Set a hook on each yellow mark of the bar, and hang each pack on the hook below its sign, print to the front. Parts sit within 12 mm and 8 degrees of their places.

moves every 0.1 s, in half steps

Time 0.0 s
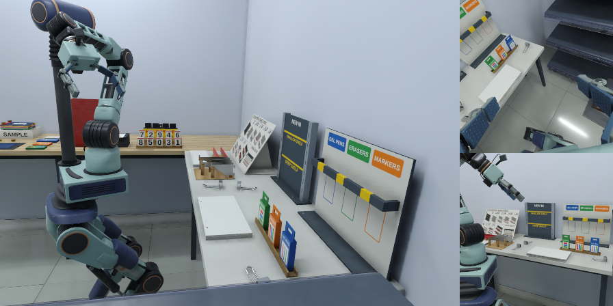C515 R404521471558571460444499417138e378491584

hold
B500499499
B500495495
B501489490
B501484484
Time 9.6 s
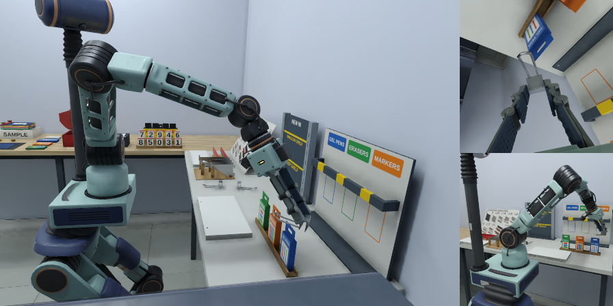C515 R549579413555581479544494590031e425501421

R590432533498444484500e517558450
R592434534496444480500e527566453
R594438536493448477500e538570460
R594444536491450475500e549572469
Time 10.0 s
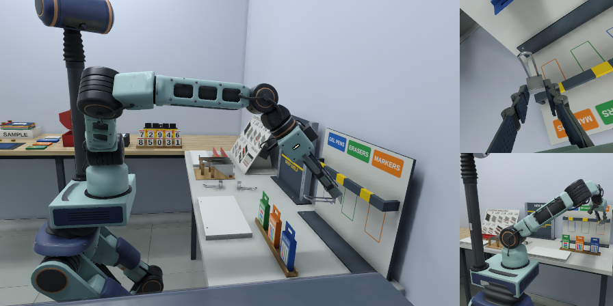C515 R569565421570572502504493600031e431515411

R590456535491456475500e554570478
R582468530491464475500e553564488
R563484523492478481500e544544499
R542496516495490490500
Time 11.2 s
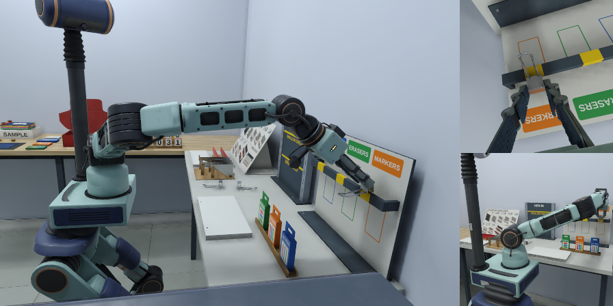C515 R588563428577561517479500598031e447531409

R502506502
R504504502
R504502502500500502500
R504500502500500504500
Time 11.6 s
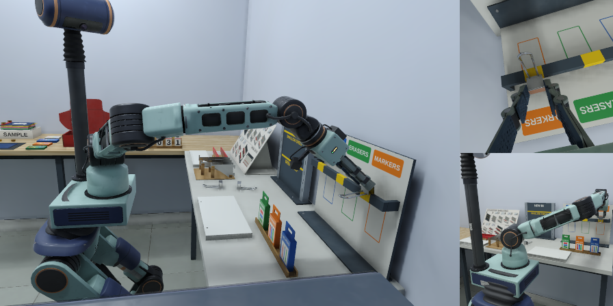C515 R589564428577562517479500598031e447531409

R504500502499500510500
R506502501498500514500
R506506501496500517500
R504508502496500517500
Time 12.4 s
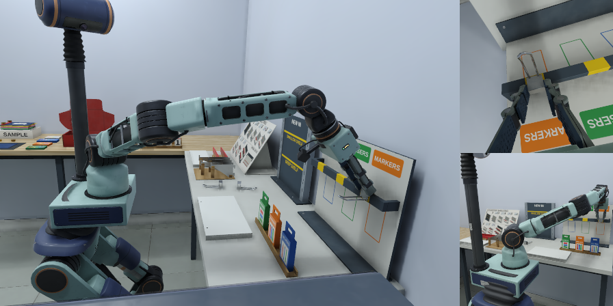C515 R591568429563576514479500598031e459530419

R500504500
hold
hold
hold
R500502500500500500521
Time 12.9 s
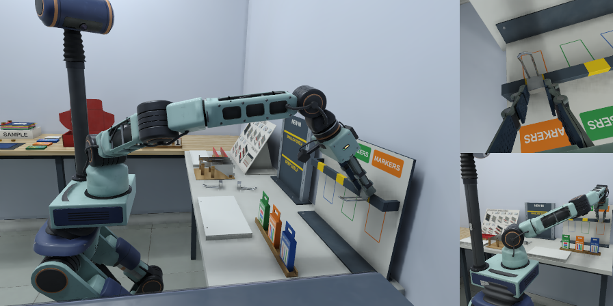C515 R591568429563576514479500598031e459530419

hold
hold
hold
R498500502
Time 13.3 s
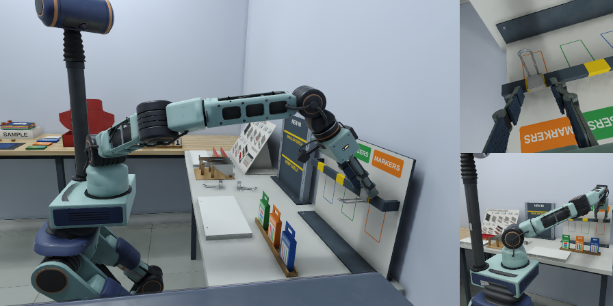C515 R591568428563576514479500598052e459530419

R485496514498496502500
R471490529492492503500
R462490554483480506500e484476498
R458500575473466511500e495478509
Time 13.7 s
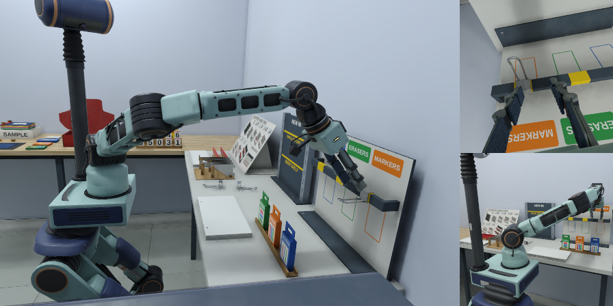C515 R584567437560579514468508594052e456527418

R455508587467456516500e504476520
R452508596465452516500e511476527
R452510596467450516500
R454514595472448517500
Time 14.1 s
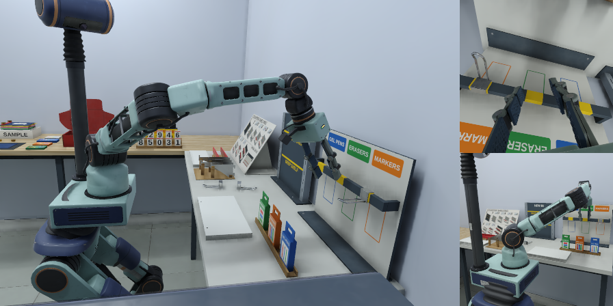C515 R574569457546588512436524572052e457521423

R456514593474448517500
R456514597474446517500e530494539
R454516595476446517500e532500539
R454518595480446516500e534502541
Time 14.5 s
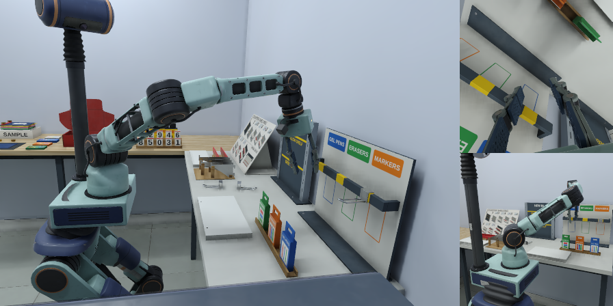C515 R563572477530595510410525536052e463519431

R456518593484444518500e535504543
R456520593484444518500e537508548
R456522593486444518500e538512550
R454524595488442517500e540516552
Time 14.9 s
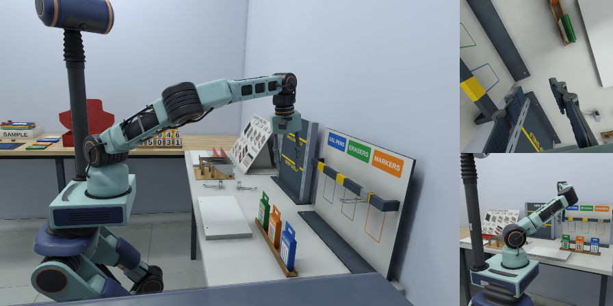C515 R555576495516598508401517498052e471521441

R454524595492442519500e538518554
R456528593494442519500e538522558
R455528591496442519500e537526560
R453532591498442518500e537530562
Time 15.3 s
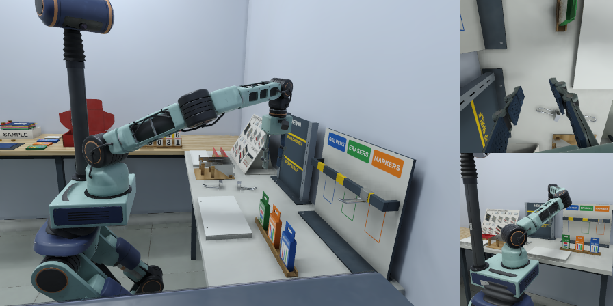C515 R543582518497600506413501450052e479525454

R453532591500442518500e533534565
R453534589504442518500e531536567
R455538587506442519500e527540567
R455542585508442519500
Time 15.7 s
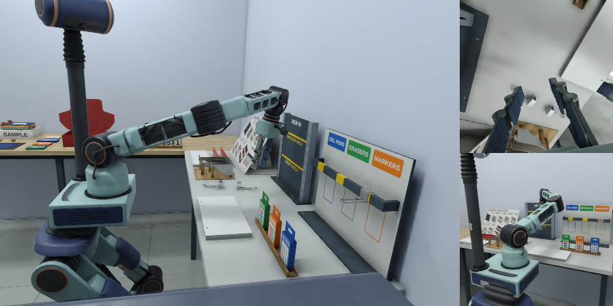C515 R533590537481598504444493418052e486533469

R453546585510444519500e518530573
R454548579512446519500e512532571
R455550573514448517500e513542565
R459554567514454517500
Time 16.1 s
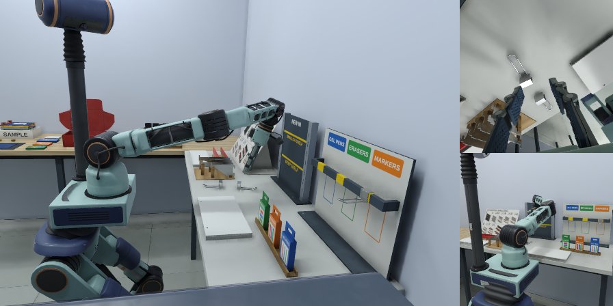C515 R523601554466594502481495402052e489541484

R465548552511466513500
R474538537509480507500
R486520520504492502500
hold
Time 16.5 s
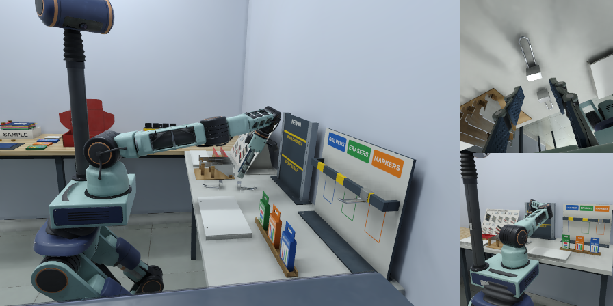C515 R518607560461592501495499400052e490547491

hold
R502500498
hold
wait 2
R502502500
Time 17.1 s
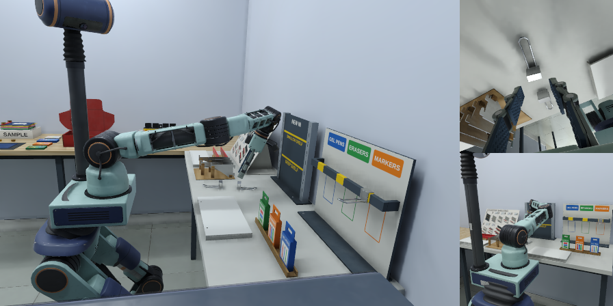C515 R518607560461592502494499400052e490547491

hold
hold
hold
R498512502
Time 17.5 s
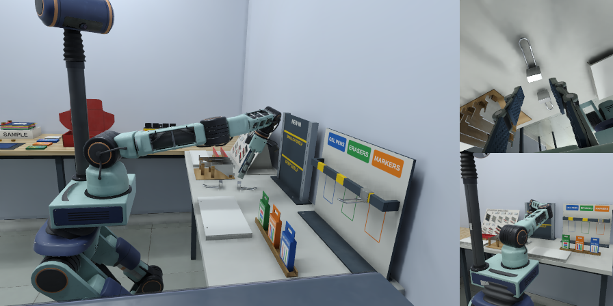C515 R519608560461592502494499400052e490547491

R498528502
R498538500500500498500
R496536500
R496528500
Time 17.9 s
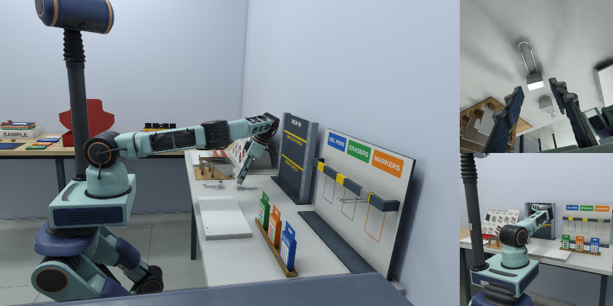C515 R518615560462592502494499400052e490550489

R498522500
hold
hold
hold
hold
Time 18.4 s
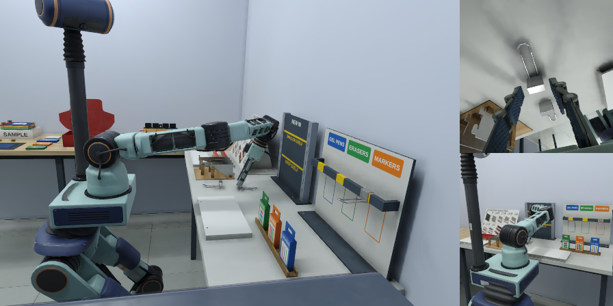C515 R518617560462592502494499400052e491551489

R500500500500500500460
R498500500500500500460
R498500500500500500460
R500500500500500500460
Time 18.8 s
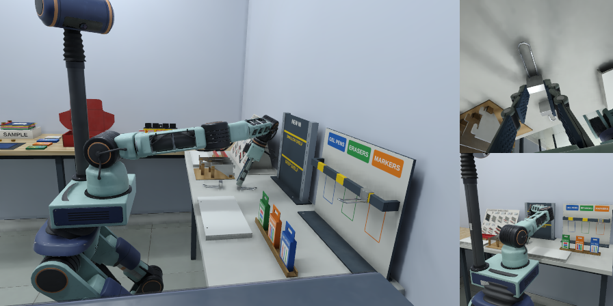C515 R517617560462592502494499400032e491551489

R502500500500500500468
hold
R500498500
R504480496498502498500e498494496
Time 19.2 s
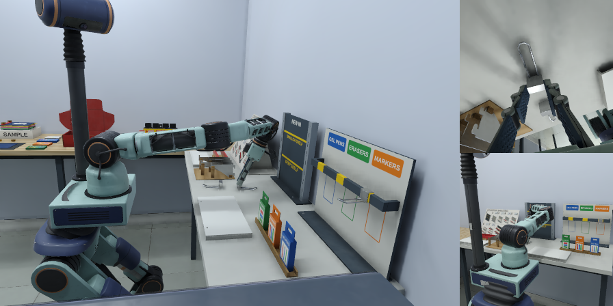C515 R518617560462593501494499400031e491551489

R509460489496510496500e497482492
R518448476493526491500
R525444467489540487500
R532444460486550485500
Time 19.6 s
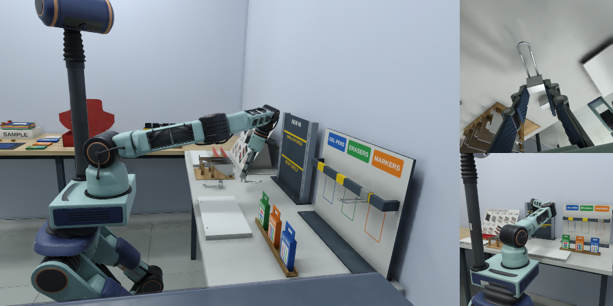C515 R521607556469595503477495403031e490544484

R534446460486554483500
R534446456488556483500e483450458
R534446456490558483500e481454458
R536448456492558485500e480454460
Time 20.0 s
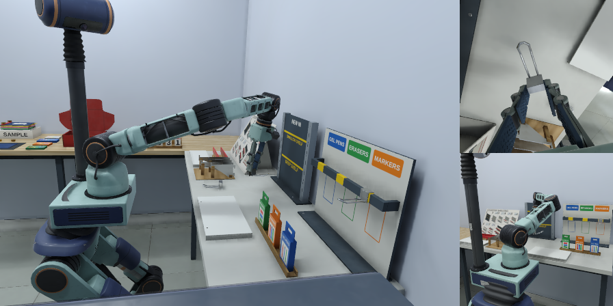C515 R530594546484599504434493425031e486533475

R536448456494556485500e478454464
R535450454496558484500
R537452454498558484500
R537452454500558484500
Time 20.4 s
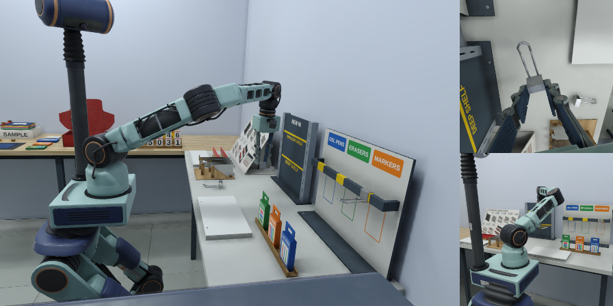C515 R538583536498600506408501460031e481523467

R537454454502558484500
R539454452504560483500e470466467
R539454452506558485500e473472469
R539456452510556485500e471470471
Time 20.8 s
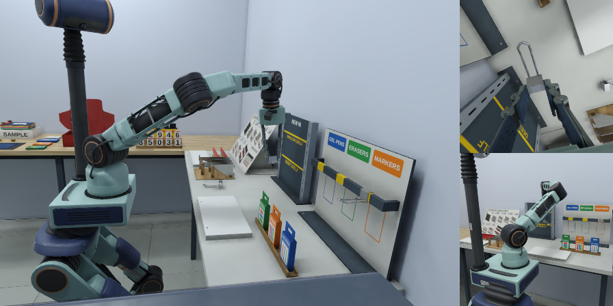C515 R546574525513599507401513504031e475515460

R539456452512556485500e469470471
R541458447514558484500e469472473
R543460447514558484500e471474475
R543462447517556486500
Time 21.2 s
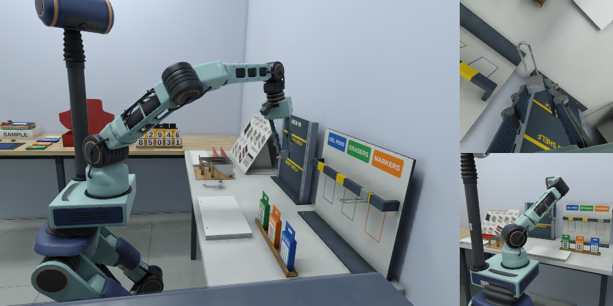C515 R554566516526596509411520542031e468509454

R543466447521554486500
R544468445523556486500
R544472445523554486500
R546476445525552485500
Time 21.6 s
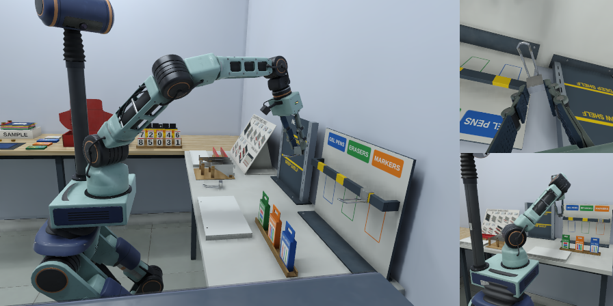C515 R565558503541591510442517580031e462505450

R546484441527552485500e481496472
R544492443529548487500
R541500447527542489500
R536508456519530492500
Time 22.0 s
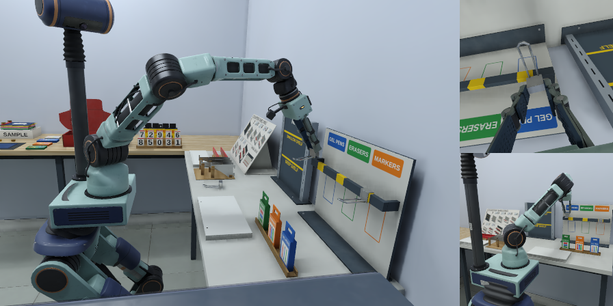C515 R575557491552584512473503596031e459505444

R528514465512518495500
R516512480506508495500
R505504491
hold
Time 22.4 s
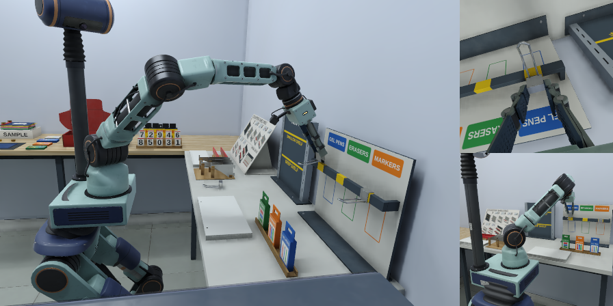C515 R577559487555583512479500598031e459506442

hold
R506508501498500504500
R510514501
R508516499
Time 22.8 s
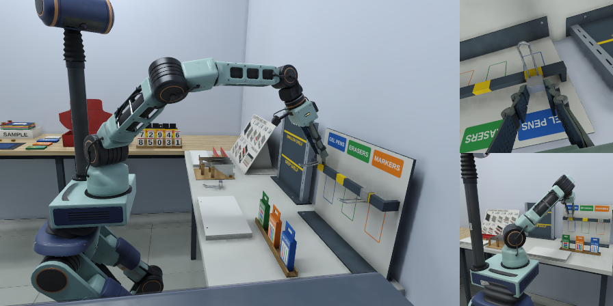C515 R579561487553584511479500598031e461507443

R502510500
R502506500
R504504500500500502500
R506502501
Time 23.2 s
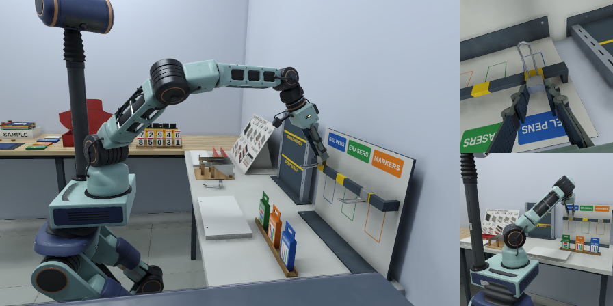C515 R580562487553584511479500598031e462508443

R504500502498502504500
R506502501497502510500
R506504501498500514500
R506508501498500516500
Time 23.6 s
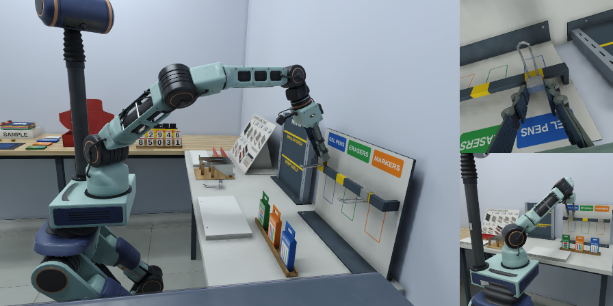C515 R581563487546588510479500598031e466510447

R506510501496500517500
R504514502496500515500
R502516502497500512500
R502512498499500508500
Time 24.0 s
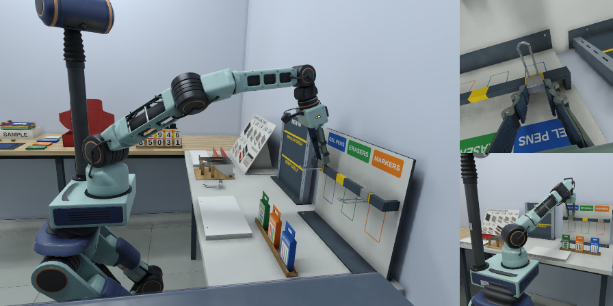C515 R582566488536593508479500598031e473515455

R500508500
hold
hold
R500502500500500502521
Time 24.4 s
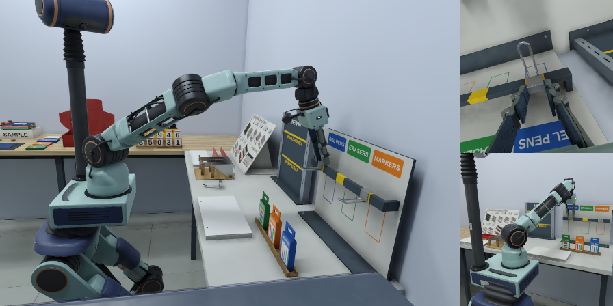C515 R582567487536593507479500598031e474516455

hold
hold
hold
hold
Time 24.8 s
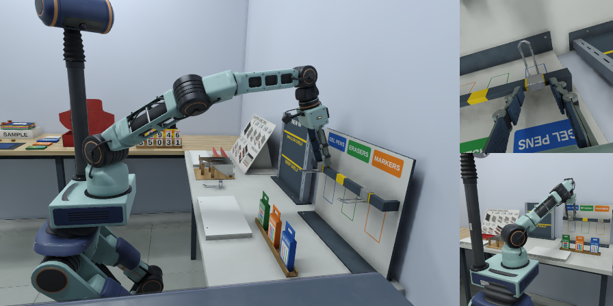C515 R582567488535593507479500598052e474517456

hold
R490498503
R473492511
R451490527500502498500e463464472
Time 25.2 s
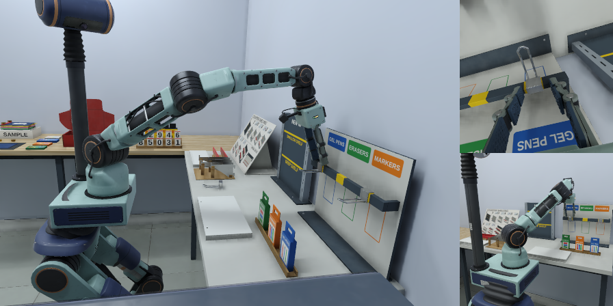C515 R578566489535593507479500598052e472514454

R428500546500504496500e446452467
R412512560500504496500e437444475
R403520569500504496500e434440487
R401524573502502496500e438442499
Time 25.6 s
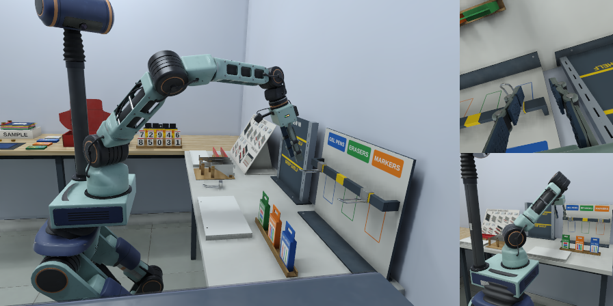C515 R559568502540592506483501598052e459502449

R399530573502502496500e441446510
R397532575502504496500e444450522
R399534575502504496500e449456534
R402536577502504498500e454460541
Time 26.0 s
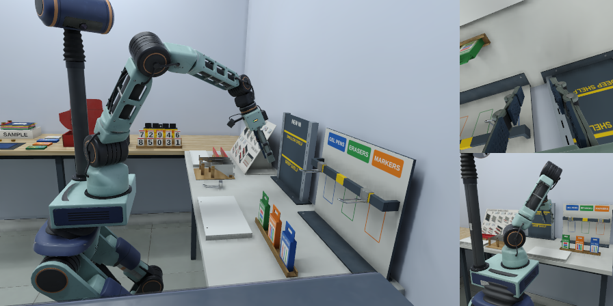C515 R539574516544590505486501599052e446491454

R405538574500504498500e459464549
R408538576502504496500e464466554
R407540574502504496500e468472556
R407544574502502496500e474478559
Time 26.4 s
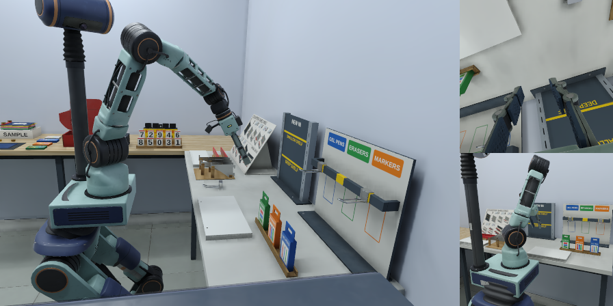C515 R516584534548588504489502599052e437483466

R409548574502504496500e484486560
R410552576502504496500e500496560
R415556575502504496500e520506558
R423560571504504496500e538516558
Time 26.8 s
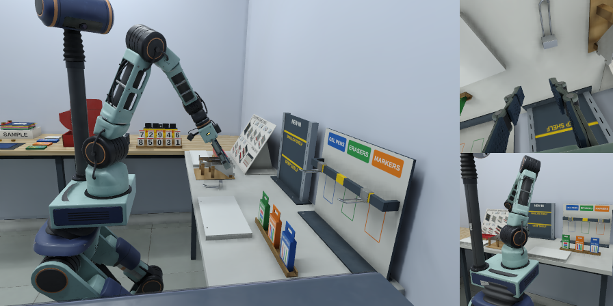C515 R500593547551586502492502600052e437482479

R433562565504504496500
R447558552
R464548538
R480532520
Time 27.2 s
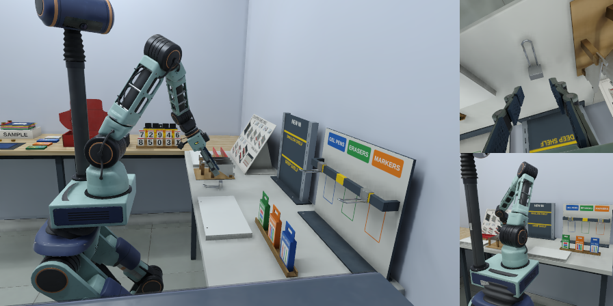C515 R488606559553585502494501600052e447487491

R493514509502500500500
hold
hold
hold
hold
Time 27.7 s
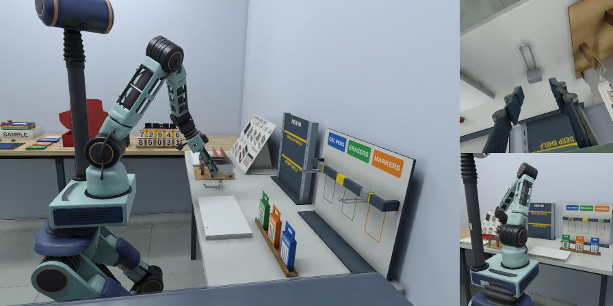C515 R487607560554584503494501600052e448488493

R508512499
R516526498
R518536500498500502500
R516538500
